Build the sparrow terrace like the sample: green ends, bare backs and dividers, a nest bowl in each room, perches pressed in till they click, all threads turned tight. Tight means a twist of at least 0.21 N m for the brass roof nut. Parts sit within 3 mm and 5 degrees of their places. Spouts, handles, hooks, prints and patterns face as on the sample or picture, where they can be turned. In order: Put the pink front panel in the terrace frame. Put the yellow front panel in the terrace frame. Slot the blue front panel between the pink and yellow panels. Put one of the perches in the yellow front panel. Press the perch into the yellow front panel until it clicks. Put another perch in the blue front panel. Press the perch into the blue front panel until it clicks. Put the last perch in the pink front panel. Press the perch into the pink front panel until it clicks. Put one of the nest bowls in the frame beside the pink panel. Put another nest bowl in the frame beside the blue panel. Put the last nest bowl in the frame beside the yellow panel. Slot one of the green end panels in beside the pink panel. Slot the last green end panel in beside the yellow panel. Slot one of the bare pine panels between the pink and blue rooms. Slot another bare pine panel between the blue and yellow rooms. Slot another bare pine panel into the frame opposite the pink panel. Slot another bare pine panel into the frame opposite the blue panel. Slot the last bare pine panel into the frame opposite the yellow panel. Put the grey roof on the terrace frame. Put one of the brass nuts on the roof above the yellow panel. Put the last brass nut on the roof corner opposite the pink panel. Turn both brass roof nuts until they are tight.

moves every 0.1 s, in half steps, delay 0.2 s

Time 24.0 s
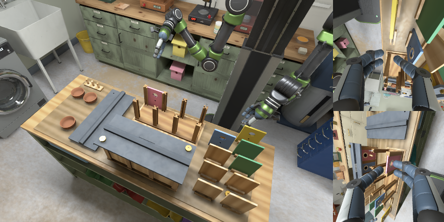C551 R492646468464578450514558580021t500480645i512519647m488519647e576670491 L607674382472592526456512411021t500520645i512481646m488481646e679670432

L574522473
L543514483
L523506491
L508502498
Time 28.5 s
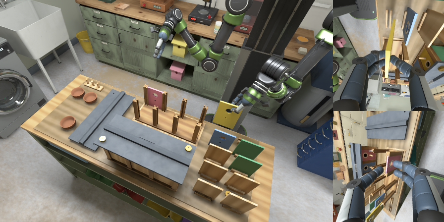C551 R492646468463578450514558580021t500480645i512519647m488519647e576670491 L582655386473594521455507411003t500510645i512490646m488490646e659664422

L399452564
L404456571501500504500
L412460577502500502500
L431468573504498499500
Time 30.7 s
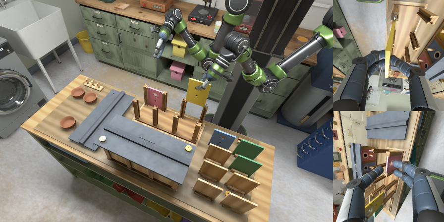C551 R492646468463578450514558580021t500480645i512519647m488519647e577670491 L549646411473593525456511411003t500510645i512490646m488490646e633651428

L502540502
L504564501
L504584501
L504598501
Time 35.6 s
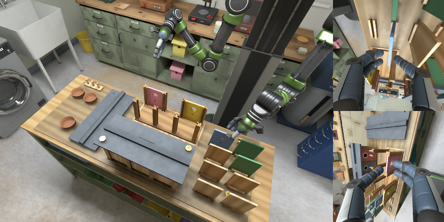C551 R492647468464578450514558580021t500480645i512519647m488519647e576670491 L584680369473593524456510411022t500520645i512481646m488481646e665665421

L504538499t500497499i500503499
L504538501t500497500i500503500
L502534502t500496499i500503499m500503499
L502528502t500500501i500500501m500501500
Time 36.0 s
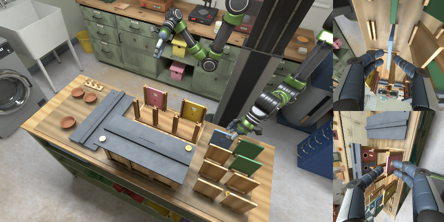C551 R492646468463578450514558580021t500480645i512519647m488519647e576670491 L584684368474594524456510411018t500518645i512483646m488483646e666666422

L502516502t500496499i500503499m500504499
L504508501t500501501i500499501m500499501
hold
Lt500498501i500503501m500502501
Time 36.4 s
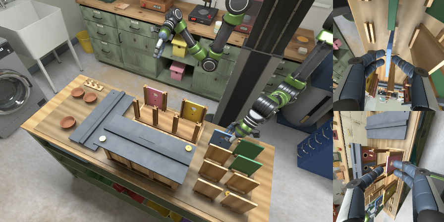C551 R492646468463578450514558580021t500480645i512519647m488519647e576670491 L584689368474594524457510411014t500516645i512485646m488485646e668666423

L502498500t500495500i500505500m500505500
hold
Lt500494500i500506500m500506500
Lt500499500i500505500m500505500
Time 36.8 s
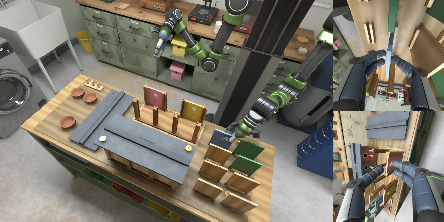C551 R492646468463578450514558580021t500480645i512519647m488519647e576670491 L584690368474594524457510410010t500514646i512487647m488486647e668667423

Lt500498499i500502499m500502499
Lt500492496i500506497m500506497
Lt500486493i500509495m500509495
L502496502t500484492i500510495m500511495
L502478502t500485493i500511495
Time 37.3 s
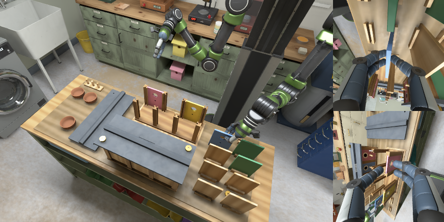C551 R492646468463578450514558580021t500480645i512519647m488519647e576670491 L584690368474594523457510410005t500512646i512490647m488490647e668667423

L501456504
L487436515t500486494
L471426528
L450424547
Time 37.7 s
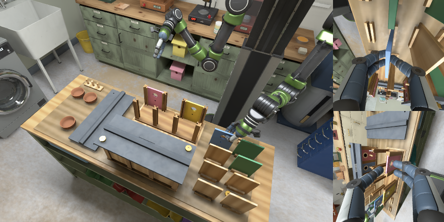C551 R492646468463578450514558580021t500480645i512519647m488519647e576670491 L584687368474594523457510410003t500510645i512490646m488490646e667666423

L433424561
L423428571500502500500
L417432574
L415436575
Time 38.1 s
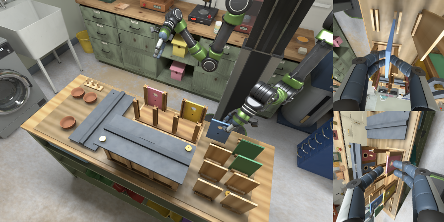C551 R492646468463578450514558580021t500480645i512519647m488519647e576670491 L576674375474594523457510410003t500510645i512490646m488490646e659664421

L413438573
L412436571500500500500
L412436571
L414436571
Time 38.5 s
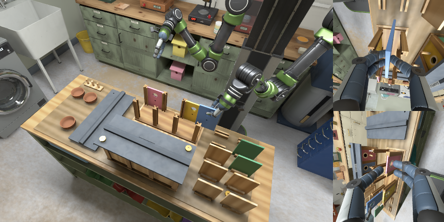C551 R492647468463578450514558580021t500480645i512519647m488519647e576670491 L561663388474594523456510411003t500510645i512490646m488490646e647658421

L414436571500500502500
L415436573
L418440576501498504500
L421448584
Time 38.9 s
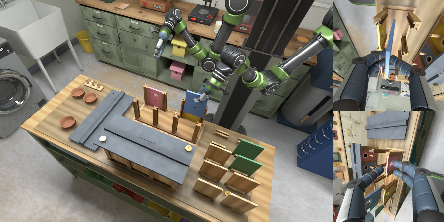C551 R492647468463578450514558580021t500480645i512519647m488519647e577670491 L545652400475594523456510411003t500510645i512490646m488490646e632649424

L428460588
L443472579
L458484564500502502500
L476494542
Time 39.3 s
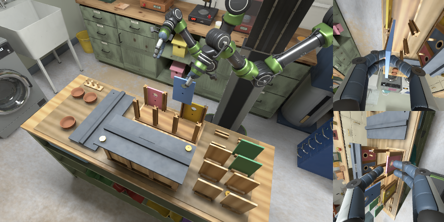C551 R492647468463578450514558580021t500480645i512519647m488519647e577670491 L530643414473594523457510410003t500510645i512490646m488490646e621640429

L485502526
L495510515
L500514508
L501512504
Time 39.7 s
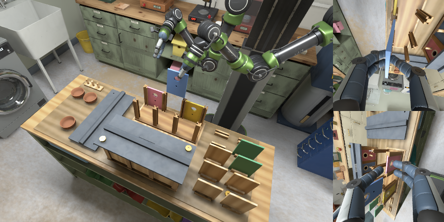C551 R492647468463578450514558580021t500480645i512519647m488519647e577670491 L523641423473593524456510411003t500510645i512490646m488490646e617636434

hold
L502500502
hold
hold
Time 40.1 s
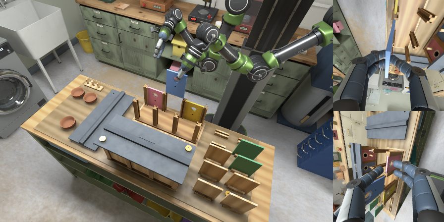C551 R492646468463578450514558580021t500480645i512519647m488519647e577670491 L522643423473593524456510411003t500510645i512490646m488490646e617637434

hold
hold
L506496501
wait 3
L504504499
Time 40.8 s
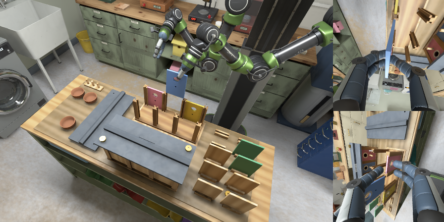C551 R492647468463578450514558580021t500480645i512519647m488519647e577670491 L523643424473593524456510411003t500510645i512490646m488490646e617637434

L504508497
L504512497
L504512499
L504514501
L504516501
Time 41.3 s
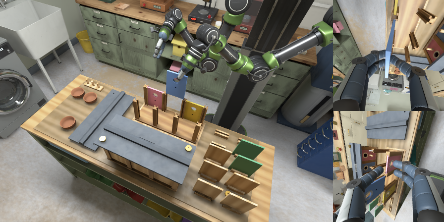C551 R492647468463578450514558580021t500480645i512519647m488519647e577670491 L523645423473593524456510411003t500510645i512490646m488490646e618638434

L504528501
L504544501
L504566501
L504584501
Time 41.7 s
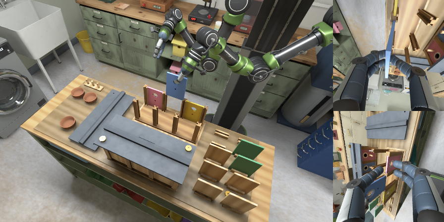C551 R492646468463578450514558580021t500480645i512519647m488519647e577670491 L523648423473593524456510411003t500510645i512490646m488490646e619639434

L504598501
L504600501
L504596501t500487494m500512494
L504590501500500500500
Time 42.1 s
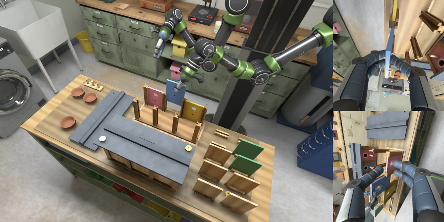C551 R492646468463578450514558580021t500480645i512519647m488519647e577670491 L523662423473593524456510411003t500510645i512490646m488490646e624644435

L504570501
L504550499
L504532499
L504526499
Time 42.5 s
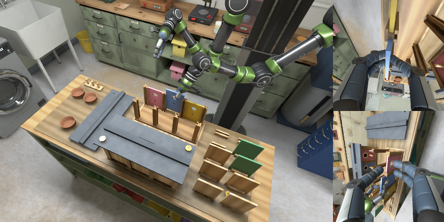C551 R492647468463578450514558580021t500480645i512519647m488519647e577670491 L523678423473593524456510411003t500510645i512490646m488490646e628648435

L504522501
L504520501
L504514501
hold
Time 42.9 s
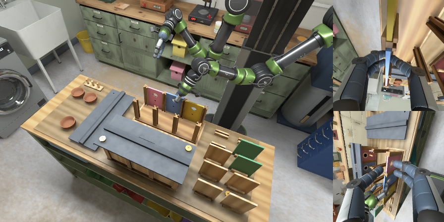C551 R492647468463578450514558580021t500480645i512519647m488519647e577670491 L523684423473593524456510411003t500510645i512490646m488490646e630649435

hold
Lt500490496i500508497m500509497
Lt500497499i500503499m500503499
Lt500501500i500499500m500499500
Lt500502500i500498500m500498500
Lt500503500i500497500m500497500
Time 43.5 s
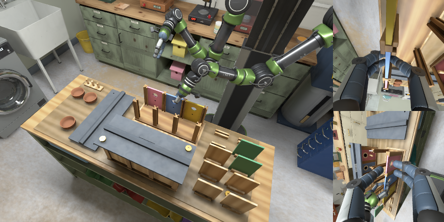C551 R492647468463578450514558580021t500480645i512519647m488519647e577670491 L523686423473593524456510411004t500511645i512490646m488490646e630649435

Lt500504500i500496500m500496500
Lt500507500i500493500m500493500
hold
hold
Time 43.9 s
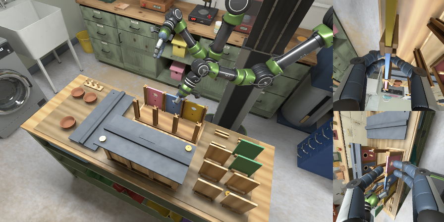C551 R492647468464578450514558580021t500480645i512519647m488519647e577670491 L523686423473593524456510411011t500514645i512486646m488486646e630649435

hold
L502494500
L502476500
L502456502
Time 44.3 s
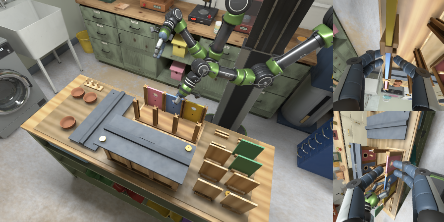C551 R492646468463578450514558580021t500480645i512519647m488519647e577670491 L523686423473593524456510411021t500519645i512481646m488481646e630649435

L502446502
L504450501
L502464502
L502478502
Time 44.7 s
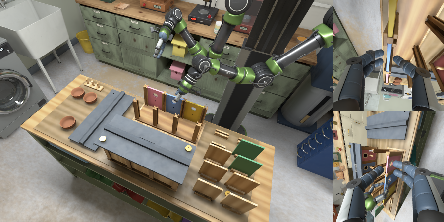C551 R492646468463578450514558580021t500480645i512519647m488519647e577670491 L523679423473593524456510411021t500520645i512481646m488481646e629648435

L502490502
hold
hold
hold
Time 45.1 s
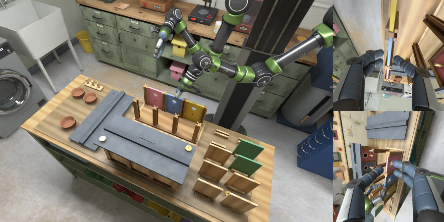C551 R492646468463578450514558580021t500480645i512519647m488519647e577670491 L523675423473593524456510411021t500520645i512481646m488481646e628647435

R504488501e498490500 L504490501e498488500
R504474501e498476500 L502476502e498474500
R502464502e498466500 L502464502e498464498
R502468502e498468500 L502468502e498466500
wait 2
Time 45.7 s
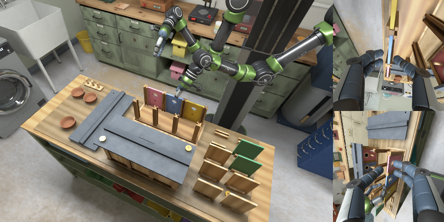C551 R492643468463578450514558580021t500480645i512519647m488519647e576667491 L523672423473593524456510411021t500520645i512481646m488481646e628644435

hold
hold
hold
B500498500
B501493500
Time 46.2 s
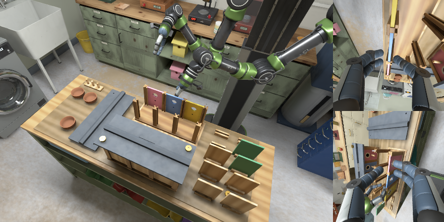C551 R492641468464578450514558580021t500480645i512519647m488519647e577665491 L523670423473593524456510411021t500520645i512481646m488481646e628642435

B501487500
B501479500
B502472500
B502466500
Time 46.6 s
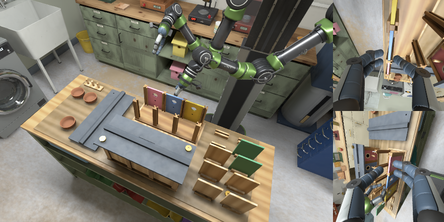C551 R490641469463578450514558580021t500480645i512519647m488519647e574665492 L521670424473593524456510411021t500520645i512481646m488481646e625642436

B503462500
B503457500
B503452500
L504498499 B503448501
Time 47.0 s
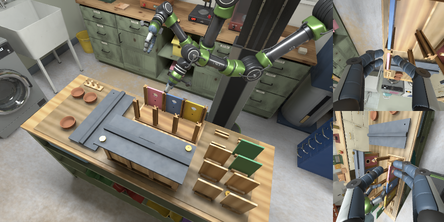C551 R476641474464578450514558580021t500480645i512519647m488519647e561665497 L507670429473593524456510411021t500520645i512481646m488481646e612642441

L502498502 B504446501
B504443500
B504441500
B504440500
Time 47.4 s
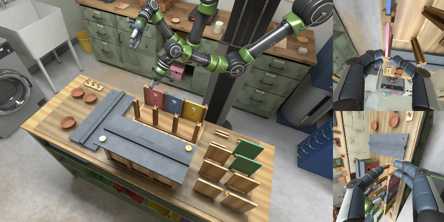C551 R456641481464578450514558580021t500480645i512519647m488519647e540665504 L487670436473593524456510411021t500520645i512481646m488481646e592642448

B504441500
B503442500
B503443500
B503445500
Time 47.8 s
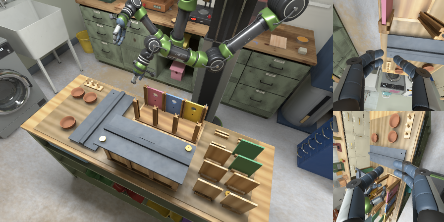C551 R432641490464578450514558580021t500480645i512519647m488519647e516665513 L463670445473593524456510411021t500520645i512481646m488481646e568642457

B504449500
B504453501
B503456500
B502461500
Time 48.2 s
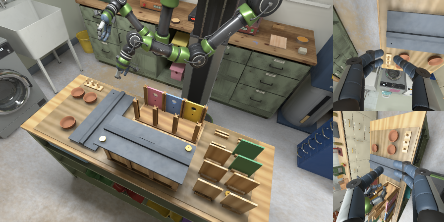C551 R410641499464578450514558580021t500480645i512519647m488519647e494665521 L441670453473593524456510411021t500520645i512481646m488481646e546642465

B502467500
B502473500
B501479500
B501486500
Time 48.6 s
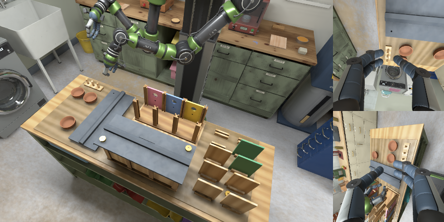C551 R393641504464578450514558580021t500480645i512519647m488519647e479665527 L424670459473593524456510411021t500520645i512481646m488481646e530642471

B501493500
hold
hold
hold
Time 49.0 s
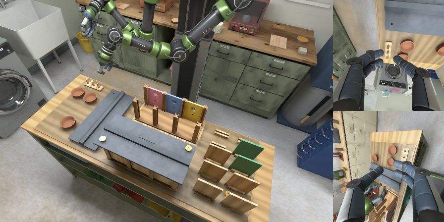C551 R387641507464578450514558580021t500480645i512519647m488519647e472665530 L418670462473593524456510411021t500520645i512481646m488481646e524642474

hold
hold
hold
hold
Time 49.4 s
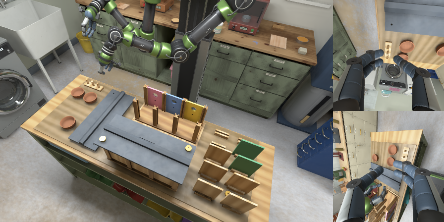C551 R388641506464578450514558580021t500480645i512519647m488519647e472665530 L419670461473593524456510411021t500520645i512481646m488481646e524642473

hold
hold
R504520491506494499500t500498500i500501500m500501500 L527498492498500498500
R504548481513488495500 L552500483495498497500
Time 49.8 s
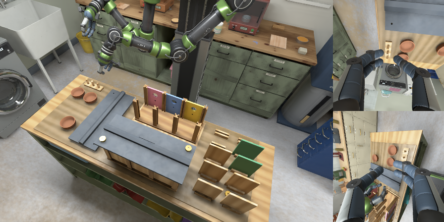C551 R387641506464578450514558580021t500480645i512519647m488519647e472665530 L418670461473593524456510411021t500520645i512481646m488481646e523642474

R505580466523482491500 L585504468495498495500
R508600458528478488500 L608506459493498493500
R510612451534474487500 L621506455492498491500
R510616449534472487500 L625506454492500489500
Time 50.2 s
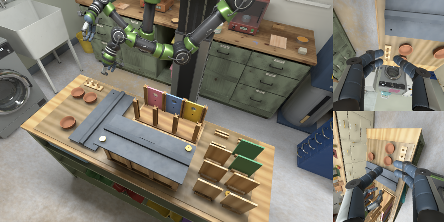C551 R388648503468582453510552585024t500479645i512520647m488520647e473665528 L426670459474594522457509410021t500520645i512481646m488481646e528646473

R508618451534472487500 L625504454494502489500
R508620451534472487500 L625504454494502489500
R508620449534472487500 L625504454492502489500
R508618449534472489500 L625504454492502489500
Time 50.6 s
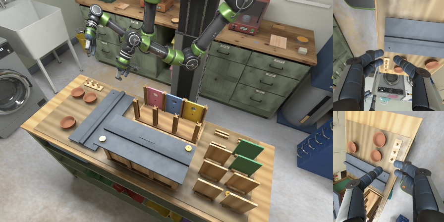C551 R389669495482593467499533594024t500478645i512520647m488520647e475665526 L447672450479596517458507410021t500520645i512481646m488481646e542655472

R508618449534472489500 L627502454492502489500
R508612451533474489500 L628500455492500489500
R508594460527478490500 L626498456492500489500
R508568470519484492500 L626498458492500489500
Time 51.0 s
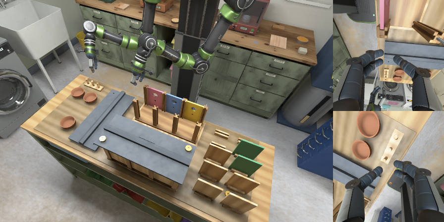C551 R390691486494599486484513598024t500478645i512520647m488520647e472665524 L469672442485598513457505410021t500520645i512481646m488481646e556661472

R505540483511490496500 L626500458492500489500
R505518493 L628504459489498488500
L627508460489498488500
R502498502 L621510463489498488500
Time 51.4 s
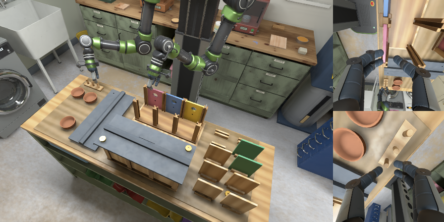C551 R391705480500600499474501596024t500478645i512520647m488520647e469664521 L491672434491599508457504410021t500520645i512481646m488481646e570664474

L600510469490500490500
L575510477492500491500
L544506487494500493500
L523504493
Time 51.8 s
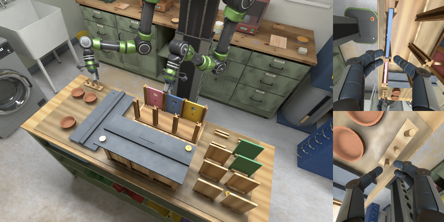C551 R392706480500600500473500596024t500478645i512520647m488520647e469664521 L512674427497600502458501409021t500520645i512481646m488481646e583666479

hold
hold
hold
L502498502
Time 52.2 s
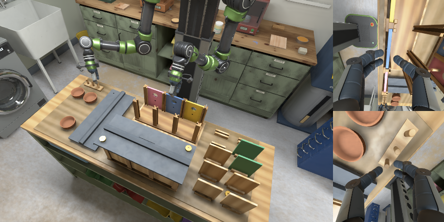C551 R391706480500600500473500596024t500478645i512520647m488520647e469664521 L518675425500600500458500409021t500520645i512481646m488481646e586666481

hold
L500498502
hold
L500500502
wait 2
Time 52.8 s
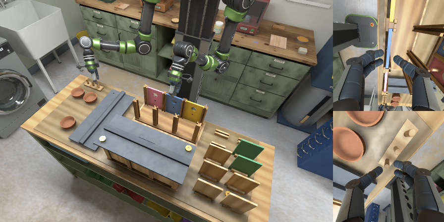C551 R391706480500600500473500596024t500478645i512520647m488520647e469664521 L518675426500600500458500409021t500520645i512481646m488481646e586666481

L506512501
L510526498t500498500i500503500m500503500
L512538498500498502500t500494498i500505499m500505499
L510540500t500498500i500502500m500503500
L506538501t500492497i500507498m500507498
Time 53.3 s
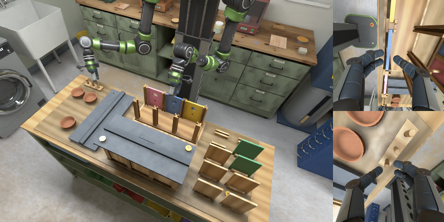C551 R391706480500600500473500596024t500478645i512520647m488520647e469664521 L518678425500600500458500409019t500519645i512482646m488482646e587666482

L504534501500500500500t500501502i500500501m500499501
L502522502t500495498i500505498m500505498
L502510502t500504502i500497501m500497501
L502502502
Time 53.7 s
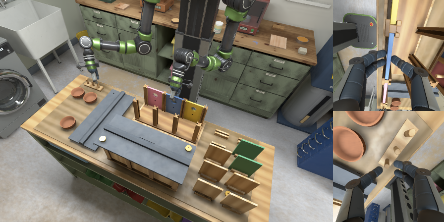C551 R392706480500600500473500596024t500478645i512520647m488520647e469664521 L519684425500600500459500409011t500514644i512486646m488486646e591665485

Lt500500501i500501501m500501501
Lt500497501i500503501m500503501
Lt500496500i500504500m500504500
Lt500496500i500505500m500505500
